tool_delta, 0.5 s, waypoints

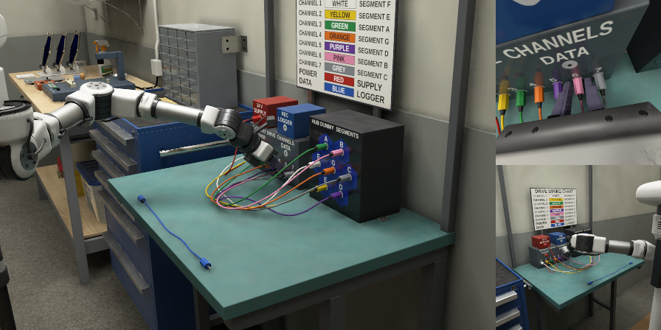R 75 511 1496, 63 70 34, 47 0 -88, 23. Base. Camera 563, -1 32 95, 100 4 0

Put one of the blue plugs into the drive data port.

R424520378491499509500 B500500500
